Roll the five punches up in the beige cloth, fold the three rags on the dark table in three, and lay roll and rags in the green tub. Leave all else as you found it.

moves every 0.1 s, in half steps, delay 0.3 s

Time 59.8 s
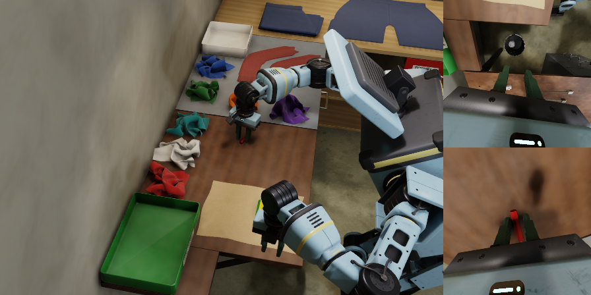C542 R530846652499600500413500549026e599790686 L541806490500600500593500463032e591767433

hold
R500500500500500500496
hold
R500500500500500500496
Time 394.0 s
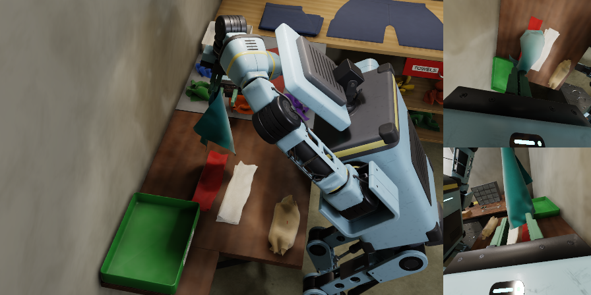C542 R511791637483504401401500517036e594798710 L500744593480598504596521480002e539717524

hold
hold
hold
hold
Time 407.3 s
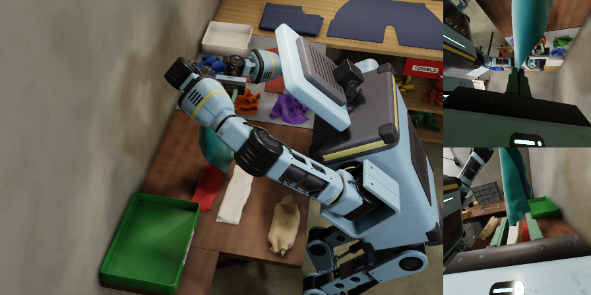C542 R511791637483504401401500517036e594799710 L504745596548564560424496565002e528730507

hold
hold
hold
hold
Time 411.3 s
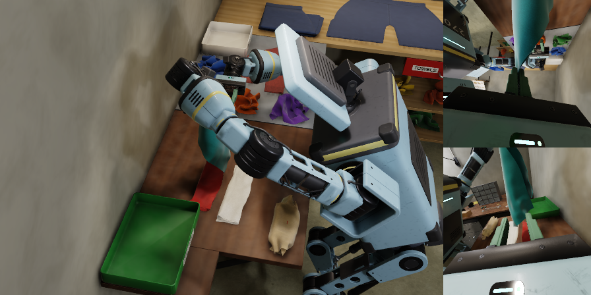C542 R511791637483504401401500517036e594799710 L505745596546564561424492565002e528730504

L505500497510500513500e499510470
L505498497511500515500
L505500497513500514500e498514469
L505500497512500512500
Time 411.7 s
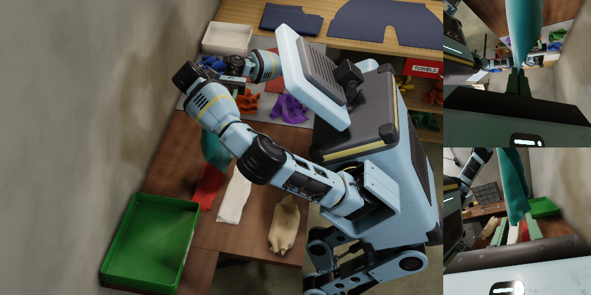C542 R511791637483504401401500517036e594799710 L506745595541564566425482564002e529729499

L504500495509500511500e498514476
L505500497508500509500
L503500498507500508500
L502500499503500505500
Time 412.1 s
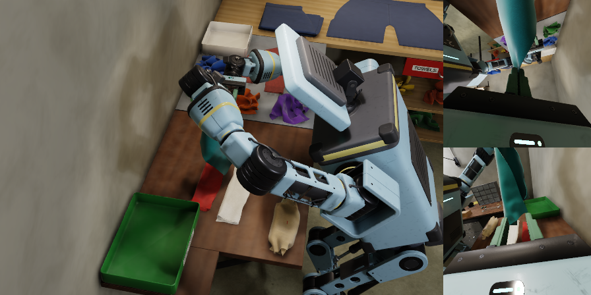C542 R511791637483504401401500517036e594799710 L507745594534561571428468562002e529733492

L500498500502500503500
hold
hold
hold
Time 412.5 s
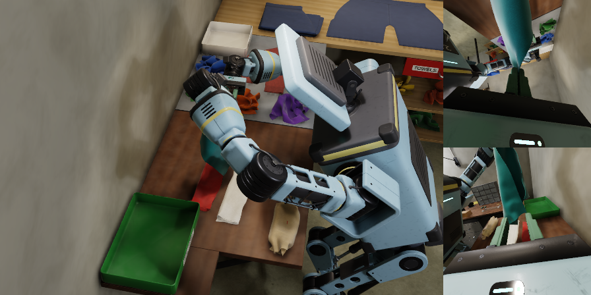C542 R511791637483504401401500517036e594799710 L508745594531560573429463560002e529733489

hold
hold
hold
hold
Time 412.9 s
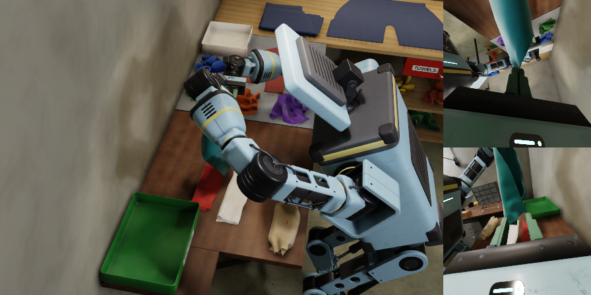C542 R511791637483504401401500517036e594799710 L508745594531560574430462560002e529733489

hold
hold
hold
hold
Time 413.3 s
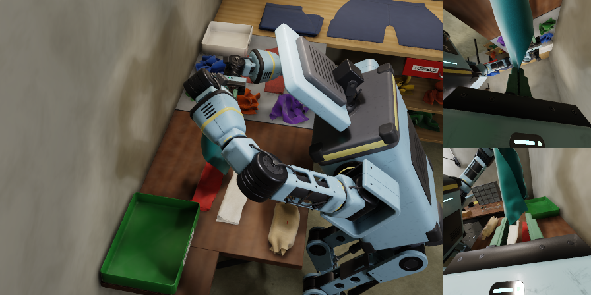C542 R511791637483504401401500517036e594799710 L508745594531560574430462560002e529733489

hold
hold
hold
hold
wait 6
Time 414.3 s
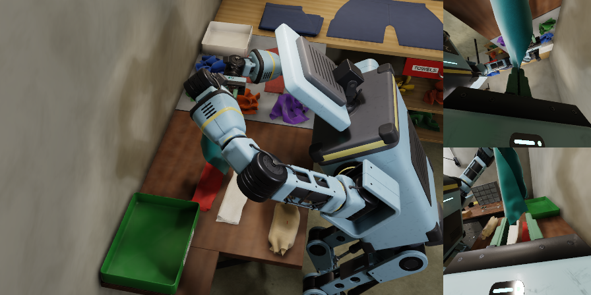C542 R511791637483504401401500517036e594799710 L508745594531560574430462560002e529733489

hold
hold
hold
hold
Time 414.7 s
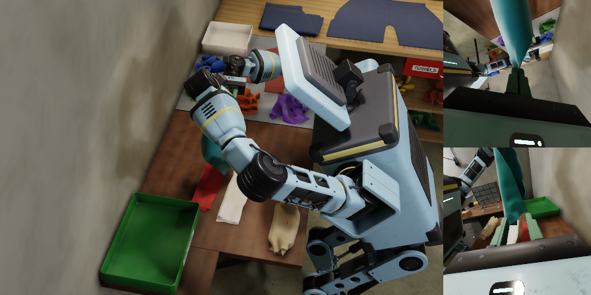C542 R511791637483504401401500517036e594799710 L508745594531560574430462560002e529733489

hold
hold
R493498495500498500500
R487496489500496500497
R479496484503494501500
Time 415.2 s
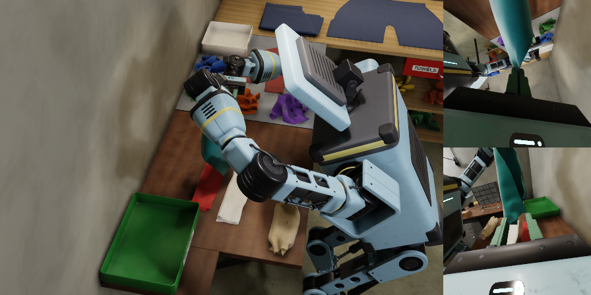C542 R511791637483504401401500517036e594799710 L508745594531560574430462560002e529733489

R475494480503494501500
R472492477502494499500
R473494478502492499497
R473494478503492501500
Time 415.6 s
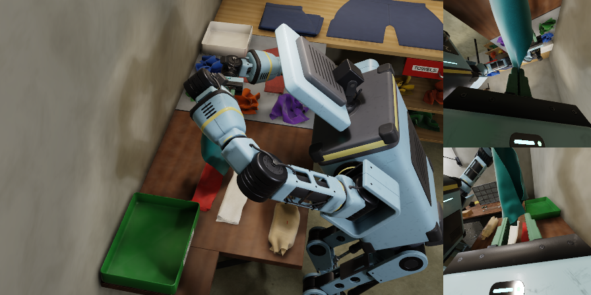C542 R507790634487505401401500513033e587799707 L508745594531560574430462560002e529733489

R475494477503492501500
R475494477503490501500
R477494476503490498495
R479496473503490498500
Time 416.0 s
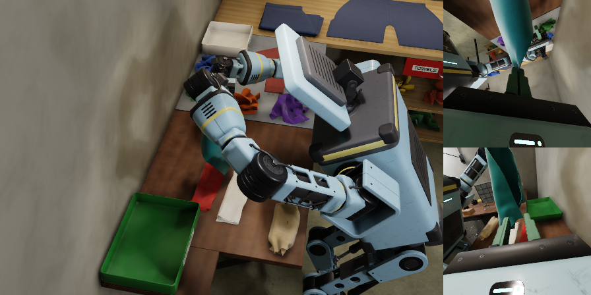C542 R502789630492506401400500508030e581799703 L508745594531560574430462560002e529733489

R483494471503490501500e462484474
R485496467
R487496466500498500500
R489498465
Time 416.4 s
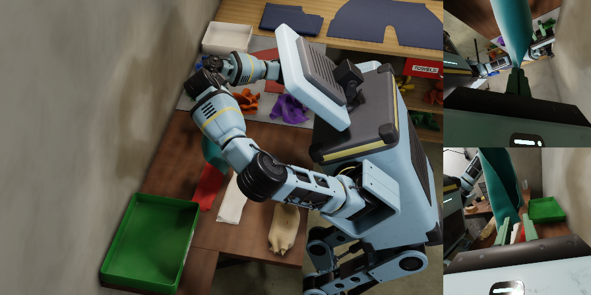C542 R497788624500508400400501500025e570796696 L508745594531560574430462560002e529733489

R490496467
R496498465
R500500465
R507500464
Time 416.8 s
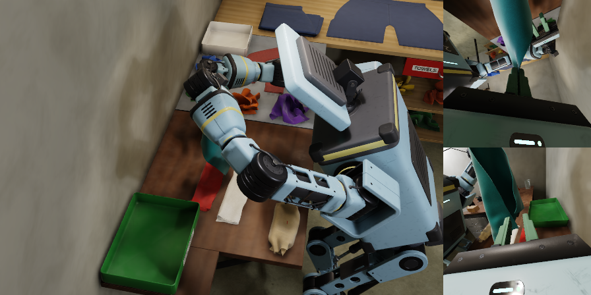C542 R494787618502508400400500498025e566796692 L508745594531560574430462560002e529733489

R510500466
R510500466
R509500467
R505500469
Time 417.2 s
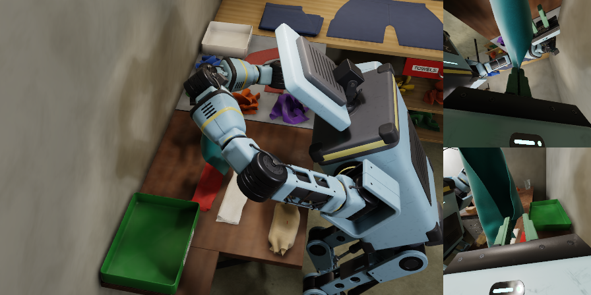C542 R494787610502509400400500498025e564796690 L508745594531560574430462560002e529733489

R501500474
R500500479
R499500487
R499500494
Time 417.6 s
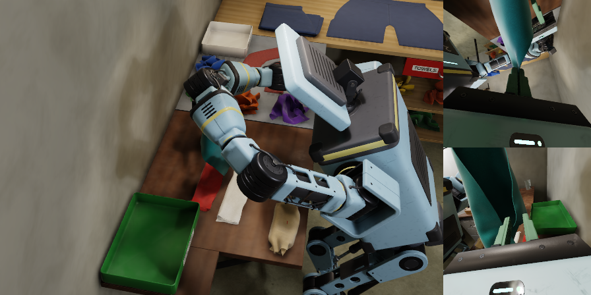C542 R496787603502509400400500498025e564797689 L508745594531560574430462560002e529733489

R499500498
hold
hold
hold
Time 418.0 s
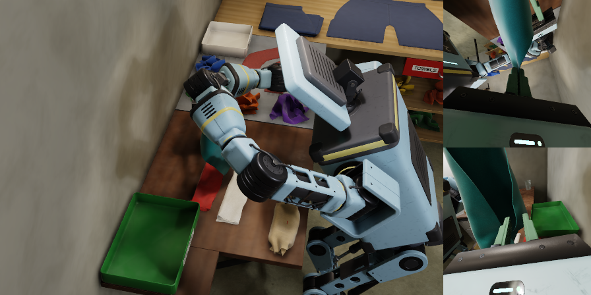C542 R496787600502509400400500498025e563798688 L508745594531560574430462560002e529733489

hold
hold
hold
hold
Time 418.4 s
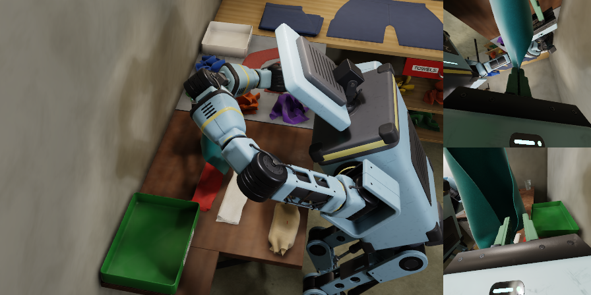C542 R496787600502509400400500498025e563798688 L508745594531560574430462560002e529733489

hold
R500500493
R499502487
R500502484
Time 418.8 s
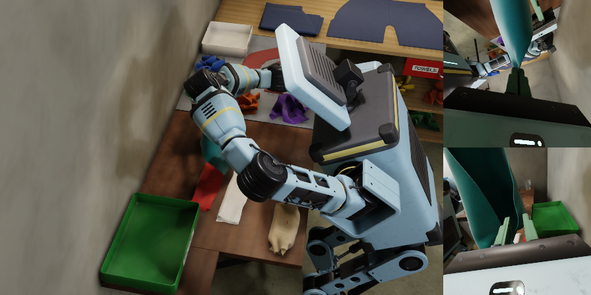C542 R496787600502509400400500498025e563798688 L508745594531560574430462560002e529733489

R499500487
hold
hold
R500500500500500500490
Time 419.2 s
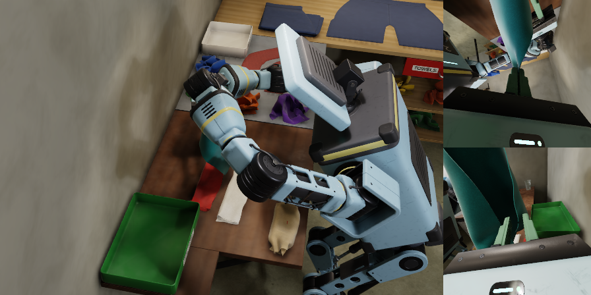C542 R496787597502509400400500498025e562798687 L508745594531560574430462560002e529733489

R500500500500500500490
R500500500500500500482
hold
hold
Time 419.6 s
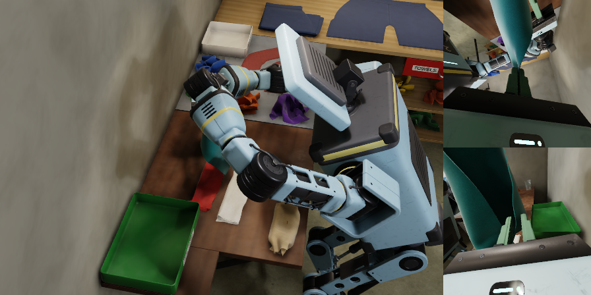C542 R496787597502509400400500498015e562798686 L508745594531560574430462560002e529733489

hold
hold
hold
hold
